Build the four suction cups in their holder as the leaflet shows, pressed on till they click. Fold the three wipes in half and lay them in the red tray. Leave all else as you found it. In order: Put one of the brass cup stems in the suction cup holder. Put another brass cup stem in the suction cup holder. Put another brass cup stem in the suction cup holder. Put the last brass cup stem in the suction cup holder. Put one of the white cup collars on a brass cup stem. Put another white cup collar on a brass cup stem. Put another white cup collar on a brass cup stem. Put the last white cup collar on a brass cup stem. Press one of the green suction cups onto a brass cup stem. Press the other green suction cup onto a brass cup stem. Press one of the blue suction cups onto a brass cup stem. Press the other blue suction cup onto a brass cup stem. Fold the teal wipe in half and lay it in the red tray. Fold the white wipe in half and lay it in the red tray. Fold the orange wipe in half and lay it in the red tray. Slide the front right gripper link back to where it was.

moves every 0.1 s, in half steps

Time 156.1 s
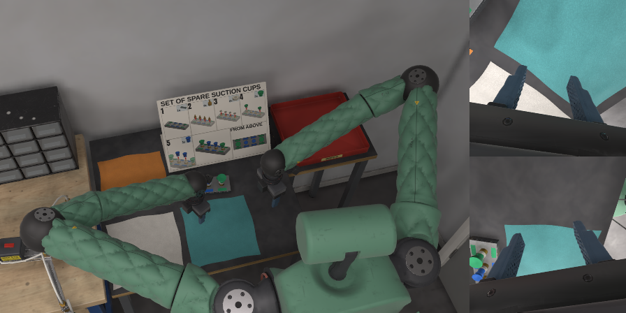C556 R543904485501600500549500413066e650793521 L481920475500600500566500425054e388816405

R439542468500524502500e409536517 L505498472500536500500e495518487
R443544469500522502500 L505500474500536500505e490528483
R449548472502520500500 L505500472500536500500e492522485
R458550479502516500497 L505502472500534500500
R472550484500512502500 L505510478500528500500
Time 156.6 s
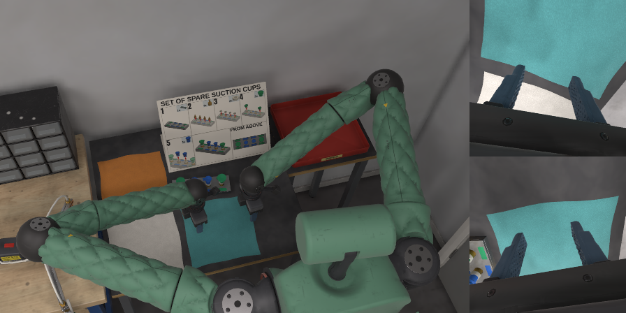C556 R528918478501600500531500405060e628802525 L482921468500600500537500407059e386820400

R483548490500510502500 L506518485500522500500
R491546493 L505530489500514500500
R495540495 L503538492500506500500
R497536496500502500500 L500538496
R500532496 L500534498
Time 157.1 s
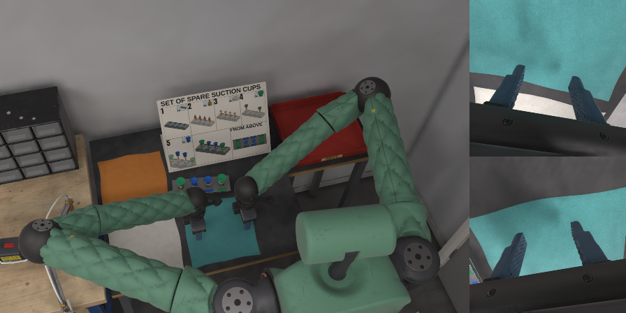C556 R525930476500600500526500404060e622812526 L482930465501600500526500404059e386824401

R502524496e488522501 L502526498
R502516498e492514501 L504518498
R502506500 L504508498e503518506
hold
L502498498
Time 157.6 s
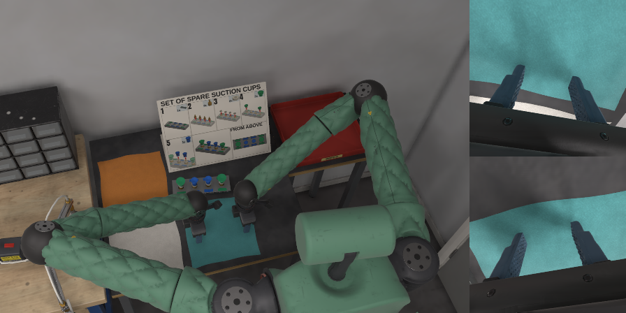C556 R525934476500600500526500403060e621815526 L482935465501600500527500404059e386828402

hold
hold
hold
L504498498
R504496497 L506498499
hold
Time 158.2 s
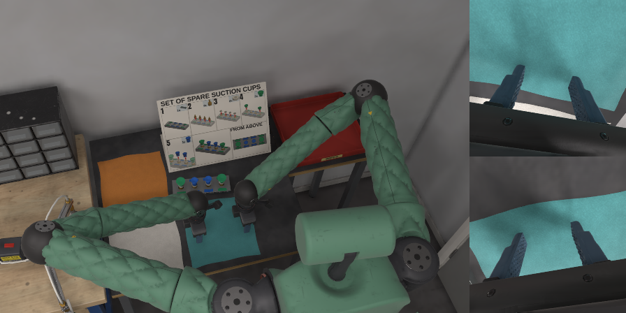C556 R525934476500600500526500403060e621815526 L483935465501600500527500404059e387827402

hold
hold
R502502498 L502502500500502502500
R502508498 L502506500
R502510500 L502508500
R502508500 L502506498
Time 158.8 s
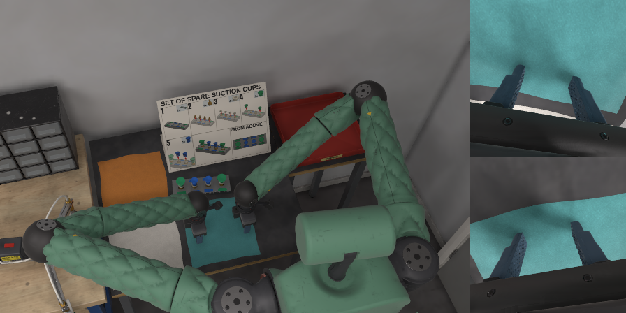C556 R525936476500600500526500403060e621816526 L483936466500600500526500403059e387828404

R502506498 L502504498
R504504498 L502502498
hold
hold
hold
R502500498 L502498498
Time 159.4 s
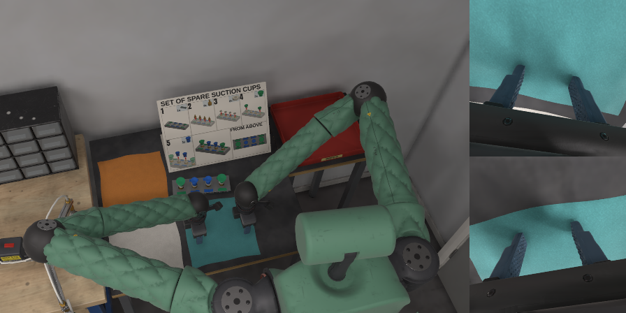C556 R525937476500600500526500403060e621817526 L483937466500600500526500403059e387829404

R502502498 L502500498
R502502498 L502502498
R502502498 L502502498
R502502498 L502502498
R502504498 L502504498
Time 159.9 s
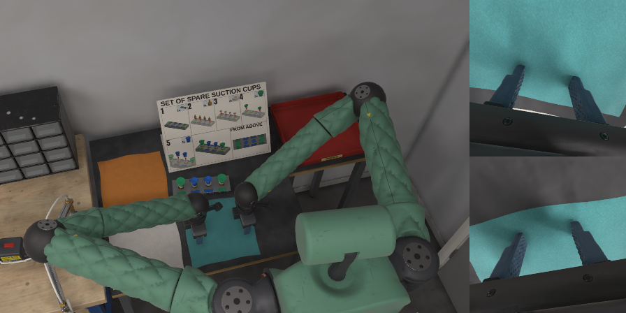C556 R525938476500600500526500403060e620818527 L483938466500600500526500403059e387829404

hold
L502502498
R502502498500500502493 L502502498500500500494
hold
L502502498500500500494
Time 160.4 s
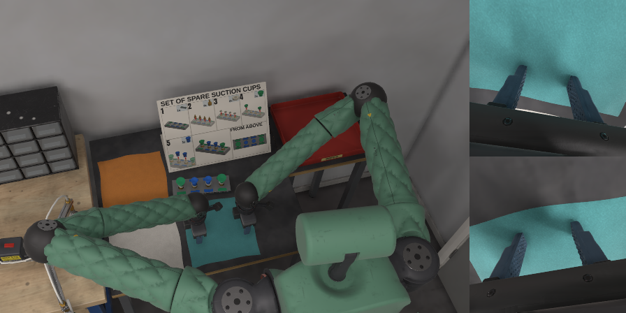C556 R525938476500600500526500403054e621818527 L483938466500600500526500403054e387829404

R502502498500500500504
hold
hold
R502502498500500500492 L502502498500500502492
hold
hold
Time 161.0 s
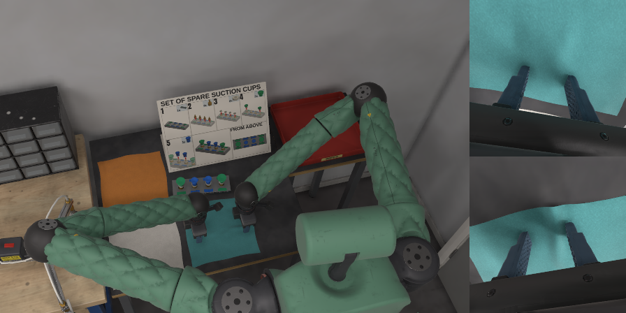C556 R525938476500600500526500403047e621818527 L483938466499600500526500403047e387829405

hold
hold
hold
R502502498500498500493 L502502498500500500493
hold
R502502496500500500500
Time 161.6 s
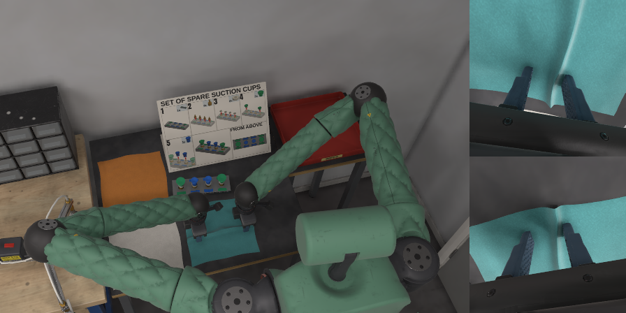C556 R525938476500600500527500404040e621818527 L483938466500600500526500403040e387829405

hold
R502502498500500500493 L502502498500500500493
hold
hold
hold
R502502498500500500493 L502502498500500500492
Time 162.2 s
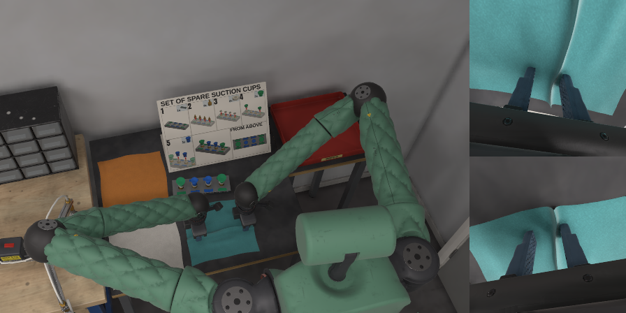C556 R525938476500600500526500404034e621818527 L483938466500600500526500403034e387829404

hold
hold
hold
R502502498500500500493 L502502498500500500493
hold
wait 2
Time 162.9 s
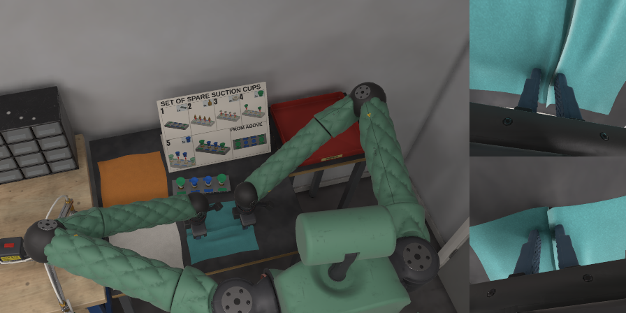C556 R525938476500600500526500404021e621818527 L483938466500600500526500403020e387829404

R502502498500500502493 L502504498500500500493
hold
L502502498
hold
R502504498500500500494 L500502498500500500495
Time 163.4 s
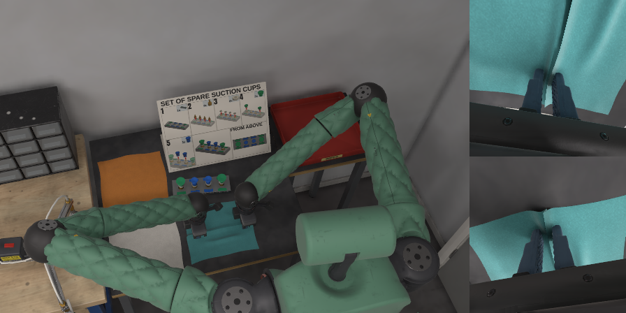C556 R525938476500600500526500404014e621818527 L483938466500600500526500403013e387829404

R502502498
hold
hold
R502502498500500500495 L502504498500498502495
hold
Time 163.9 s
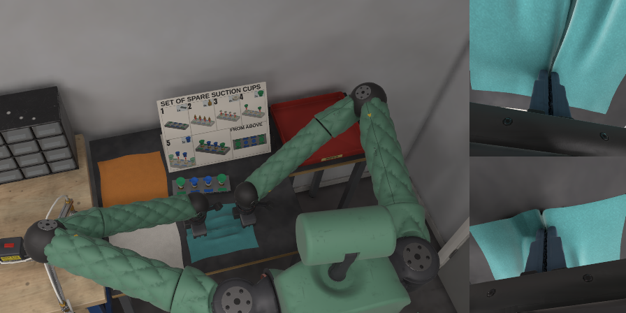C556 R525938476500600500526500404002e621818527 L483938466500600500526500403002e387829404

L502502498
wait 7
R504498498 L502498496
R502492498502500500500 L502490496
R502482498 L500482496
R502472498 L500472496
R504466498 L502464496
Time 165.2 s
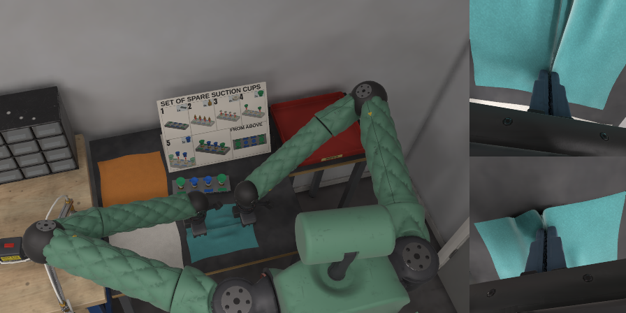C556 R525935477499600500526501404002e622816526 L483935465500600500526500404002e387828403

R504460498 L502460498e500482498
R504454498 L502454498e498476496
R502448500 L502448498
R502446500 L502446498
R502448498 L500448498
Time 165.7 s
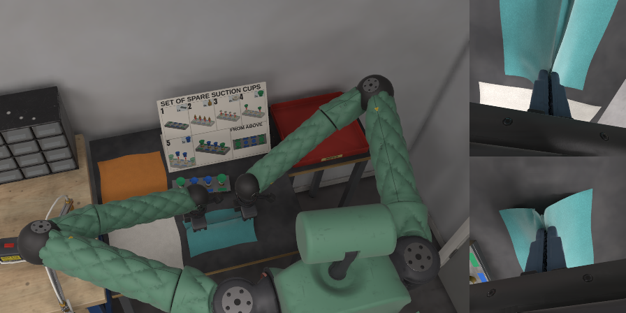C556 R525924477499600501526501404002e624808526 L483924465500600500526500404002e386823400

R502446498e505468493 L502444498500500500500
R502448498 L502446496e499478490
R502446498 L502446498e501476494
R504446500 L502446498e501478494
R504450498 L502450498e501484494
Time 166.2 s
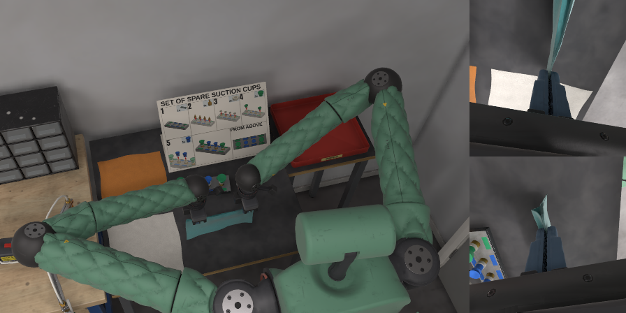C556 R525909477499600501526501404002e628798524 L483909465500600500526500404002e385817396

R502452498 L502452500e497482492
R502458498 L502458498
R502460498 L502460498
R504464498 L502466498
R504470498 L502468498
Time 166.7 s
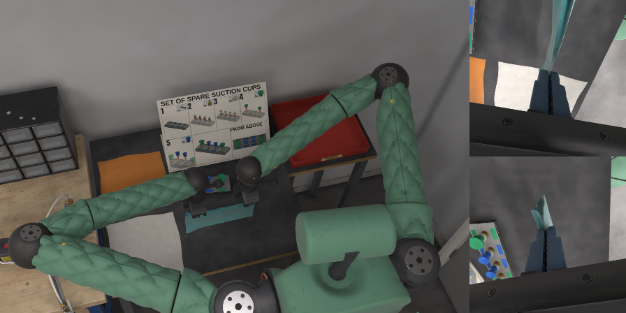C556 R525898477499600501526501404002e631791522 L483898465500600500526500404002e385813393

R502474498 L502472498
R502478498 L502478498
R502482498500500498500 L502484498
R504488498 L502488498
L502492498
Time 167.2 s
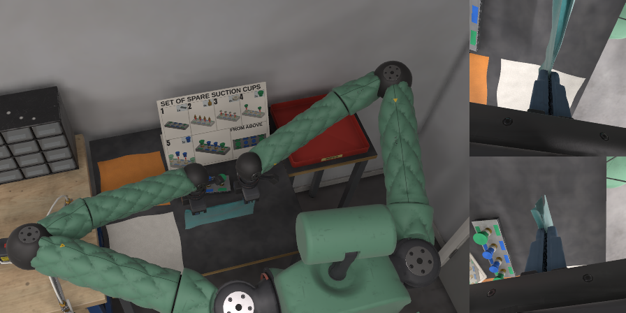C556 R525894477500600500526500404002e632789522 L483894465500600500526500404002e385811392

hold
R502498498
hold
hold
hold
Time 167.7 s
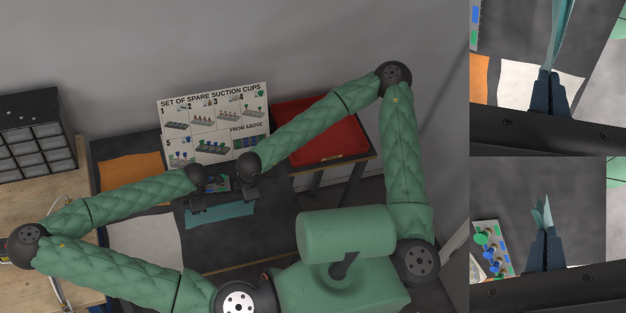C556 R525893477500600500526500404002e632789522 L483893465500600500526500404002e385811392

hold
hold
R510498503 L510496503
R519498508 L517498508
R528498516500500502500 L526498515502500500500
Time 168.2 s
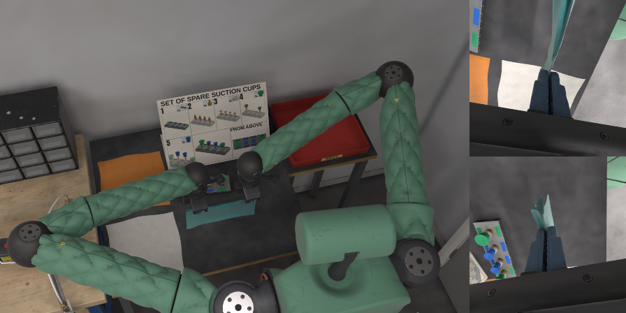C556 R526894477500600500526500404002e634789522 L484893466500600500526500404002e385811394

R536496520502500502500 L536498518e516490548
R545496526e545502497 L545496524502500500500e523486561
R551498530504500500500e551500496 L551496530504500500500e528488570
R558498535e563504494 L558498535e534490583
R568500540504500500500e578508491 L568500540504500502500e541490596
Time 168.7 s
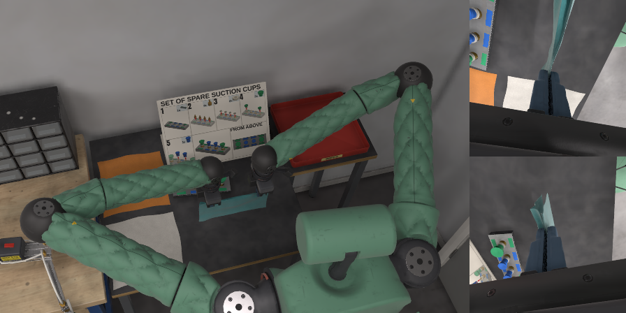C556 R538894485499600502526502404002e649789520 L496894474500600502526502404002e392807411

R575498547504500500500e586508488 L575498545504500502500e548490599
R581498550504500500500e590510485 L579496550504500500500e555492597
R583498550504500500500e593512479 L582496552506500501500e559494598
R581498550506500501500e589512477 L581498550e563496594
R581498550e588514474 L581498548506500501500e566498589
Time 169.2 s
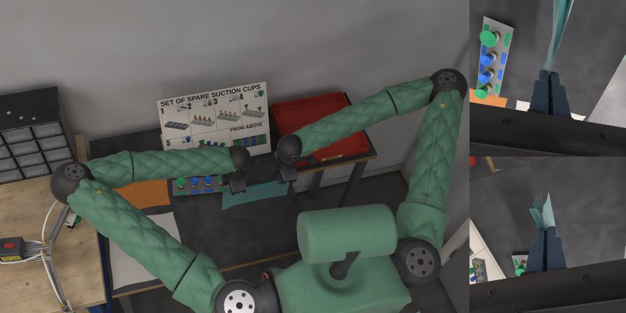C556 R556894497498600505526506404002e674790515 L514894486498600505526506404002e406803436

R581496550504500498500e588516470 L581496550e568500587
R581498550506500501500e587518466 L581498550506502501500e570502583
R581498550506500501500e585518464 L581498550e573502579
R583498550504500500500e581520462 L581496550506500501500
R579498550504500500500e575522461 L579496550
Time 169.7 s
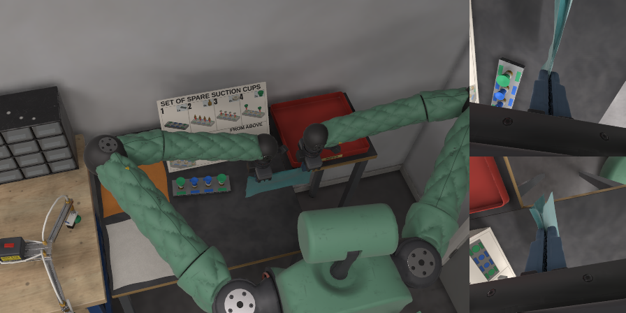C556 R580894513497600509527510404002e699793504 L538894501498600509526510404002e425801457

R579498550506500501500e574522459 L578498552506500501500
R577498548e565522460 L577498550506500501500
R577496550506500499500e565530460 L577496550506500501500
R577498550e572552458 L577498550506500501500
R577498550504500500500e561552459 L575496549506500501500
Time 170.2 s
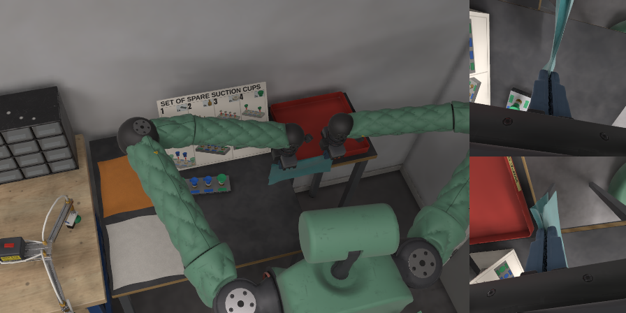C556 R599894526496599513527514405002e720801491 L557894513497599513526513404002e445802473

R579500550504502500500 L577498550506500501500
R578496552506502501500 L579496550
R575496549506500501500 L575498549504500500500
R570498551506500501500 L570498553506500501500e584514538
R564500554506500499500 L562498556508500501500e582512534
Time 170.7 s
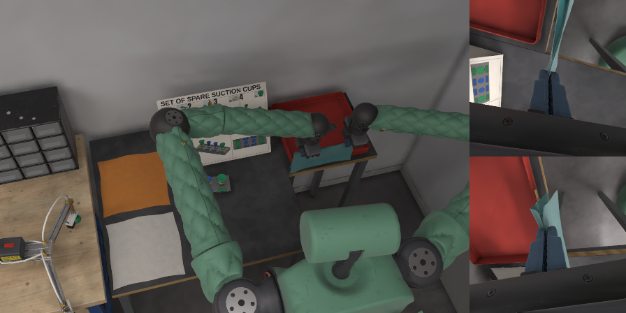C556 R622895541494598517526518405002e735810478 L580895529495599517526517405002e466804484

R553500559508500501500 L551498559508500501500e573516529
R541500563508500501500 L541502563508500501500e566518524
R528504566508500501500e491500511 L528504568510500501500
R518504571510500501500 L517504575510500501500
R505504577512500501500 L502506579510500503500
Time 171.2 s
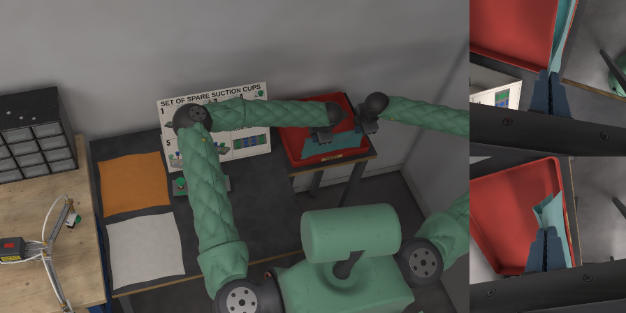C556 R632896559493597523526524407002e737811476 L591896547494597523525524406002e481806489

R496508580510500501500 L494508580512500503500
R486510585512500503500 L483508587514500504500e533524512
R477510586514500504500 L475508590514500502500e531524512
R473510589514500504500 L471510593514500502500e531528512
R473510589514500504500 L469512591514500504500e533534512
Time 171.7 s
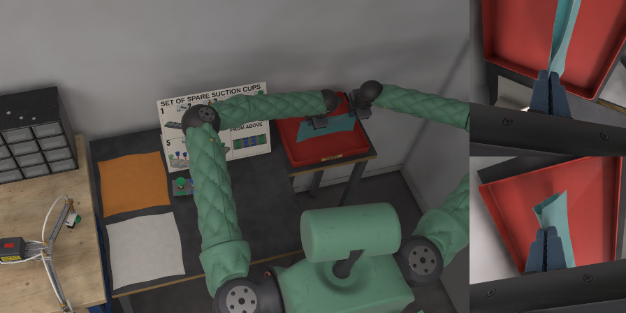C556 R629900583491594533525534409002e727811487 L587900570491594532525534409002e487810491

R473510585512500503500 L471510587514500504500e535536512
R476508578512500503500 L474508581512500503500e533536510
R477506574512500501500 L474506577512500503500e535538510
R478504566512500501500 L476504568512500501500e535532510
R479506558510500503500 L479506560510500501500
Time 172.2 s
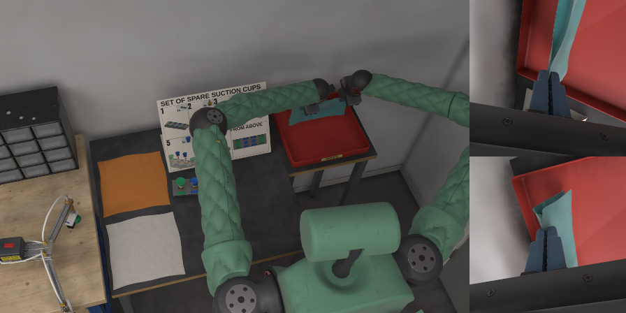C556 R623903605489590541524543413002e716812497 L581903592489590541524543413002e492815493

R484508548508502503500 L482506550508502503500
R488512535508500501500 L485514537508500503500
R491518521508500501500e467514526 L489518525508500501500
R495520511e473516521 L493520511506500501500
R496518503504500500500e480518516 L496520502504500500500
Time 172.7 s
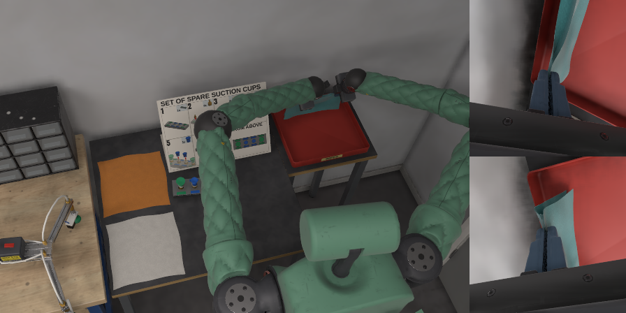C556 R620908614487588546523548416002e710814502 L579908602488588546523548415002e495820494

R498516498504500500500 L498518500504500500500
R500512498 L498512498504500500500
hold
R498500498
L498496498
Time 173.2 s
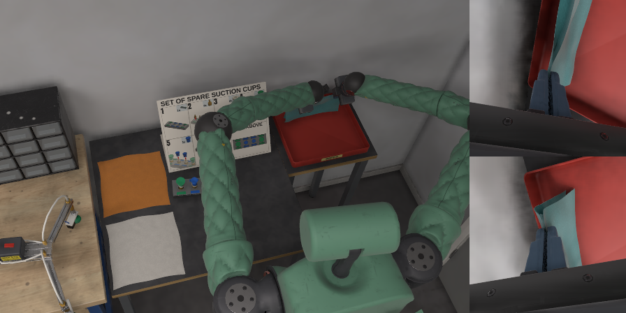C556 R620912614487587548523550416002e709815502 L578911602487587548523550416002e496821494

R498496496
hold
hold
R498494496 L497494496
R497494496 L495494495
hold
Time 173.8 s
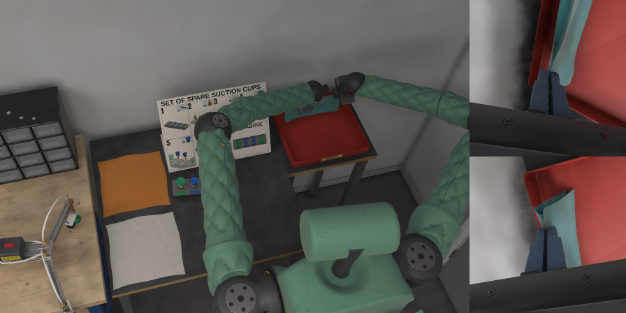C556 R620911614487587548523550416002e710815502 L578911602487587548523550416002e495821494

hold
hold
hold
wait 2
R499498492502500500500 L499498492
R500502486 L499502488
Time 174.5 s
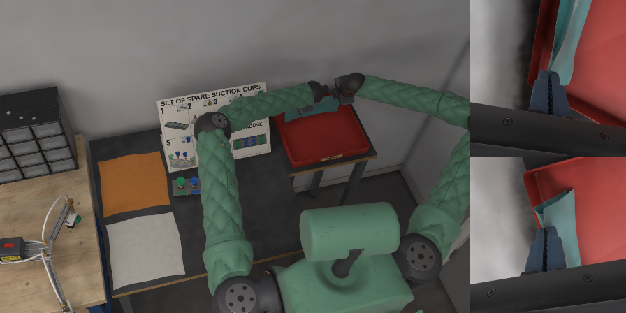C556 R620911614487587548523550416002e710816502 L578911602487587548523550416002e495821494

R502506480 L500506482
R503510474 L503510476
R506514468 L504516470e516516504
R506518466 L506518466500500502500
R508520465 L506518466
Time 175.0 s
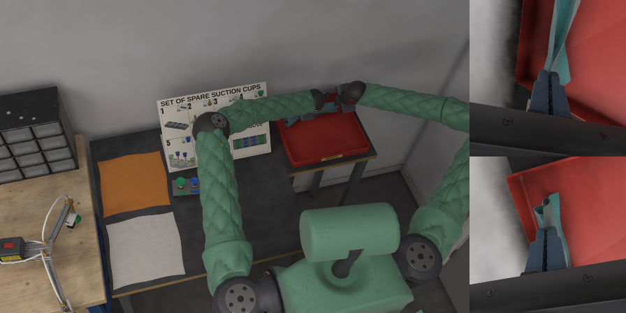C556 R621916607487586549523550417002e714817500 L580916595487587548522550416002e494821494

R506522465 L506522465
R506522466e498514504 L504522468
R506522466498500500500e498512504 L504522468498500500500
R508524467e500516502 L506524468
R508524467e500520502 L506526468
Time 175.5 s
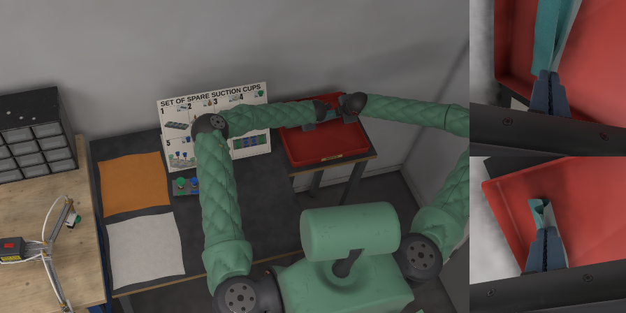C556 R623923598487587548523550416002e717820497 L582923587487587548522549416002e493823494

R506524466e498514502 L508526467
R506522468e498512502 L506522468498498500500
R508522469498500500500e500520502 L506522466
R508518467e502516500 L506518466498500498500
R508518465498500500500e500512500 L508518465
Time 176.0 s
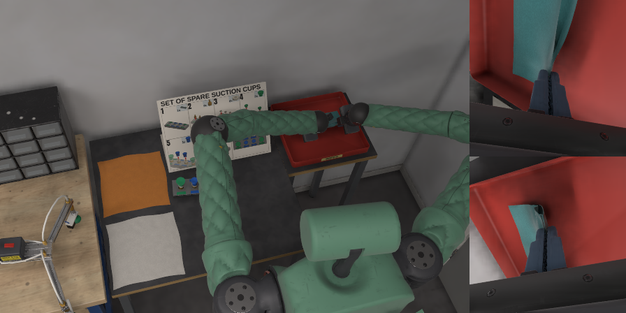C556 R626930590487587547523549416002e721822494 L584930579487588546523548415002e492825494

R507518463e506528497 L506518465
R506510468e509534493 L506510468
R507508473498500500500e506526497 L508506471498500500500
R505512474 L505512474
R502502482 L504500482
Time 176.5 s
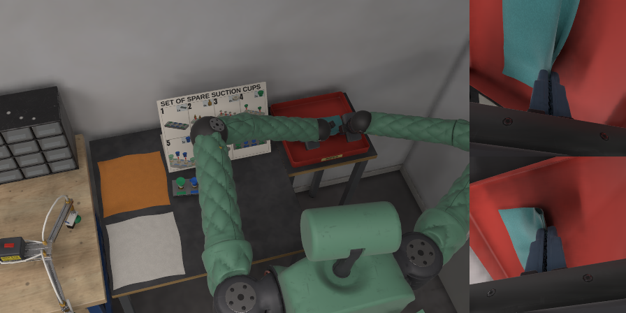C556 R627933584487588546523548415002e726827490 L586932573487588546523547415002e492826493

R502506482 L500510482
R501500488 L499500488
hold
L500498496
hold
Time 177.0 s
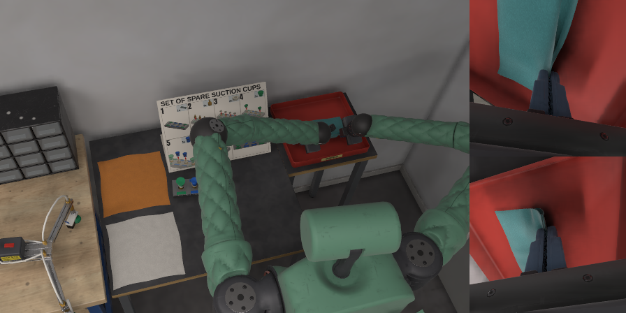C556 R628934582487588546523548415002e727828489 L586934570487588545523547415002e492827493

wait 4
R496496498
hold
hold
hold
R498494496500500498510 L498494496500500500510
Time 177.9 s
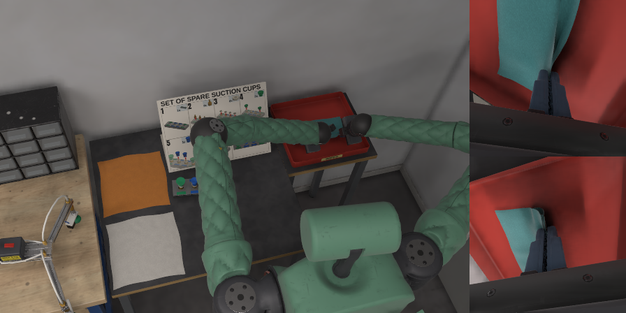C556 R628934582487588546523547415002e726828489 L586934570487588545523547415002e492827493

R498494496500500498520 L498494496500500500520
R498492498 L498492498
hold
L498494498
R500494496
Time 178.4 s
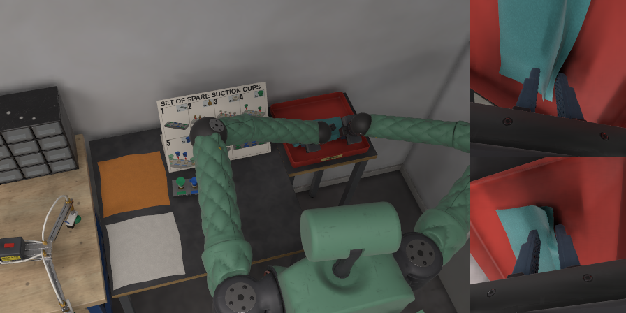C556 R628934582487588546524547415022e726828489 L586933570487588545523547415022e492827493

R501490494500502500500 L499492494
R501486492 L501486492
R501480488 L501480488
R502474484500500498503 L502474484500500500503
R504468482498500498500 L504468482498500500500
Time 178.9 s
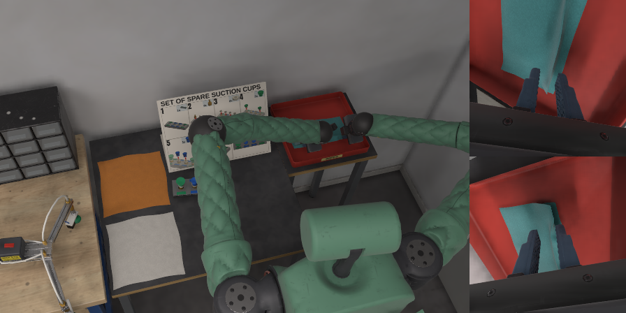C556 R628929579488588546523547415023e728827488 L587929568487588545523547415022e491825493

R504464480496500500504 L504462480496500500504
R505460478492500499500 L505458478494500497500
R503456478490500497500 L505456478490500497500e498488498
R503458478490500497500e496480503 L502460480490500497500e500490498
R502462480490500497503 L504462482490500497503e504494500
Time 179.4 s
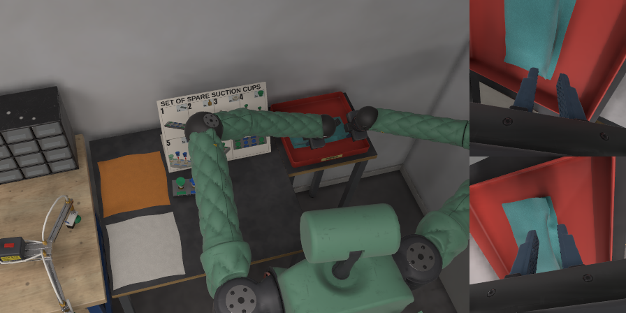C556 R630920574490591539524541412029e731823484 L588920563489591539524540412029e488819492

R502462484492500497500 L502464484492500497500
R502472484492500497500 L502472484494500499500
R502476486494500499500 L502476486494500499500
R501478490494500499500 L503478490494500499500
R501484492 L501482492
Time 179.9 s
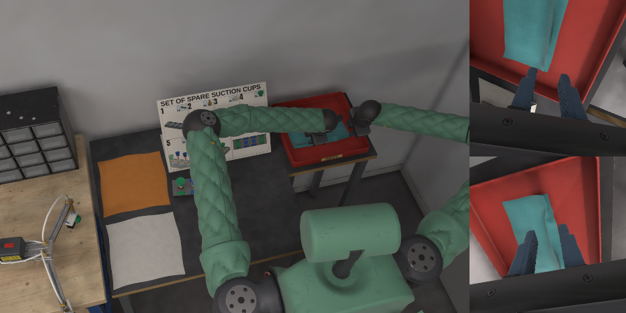C556 R631913572491594534524535409029e732819483 L589913560490594533524535409029e486816492

R499486494498500498500 L499488494498500500500
L497492496
hold
hold
hold
R493496489498500502500 L493498489498500498500
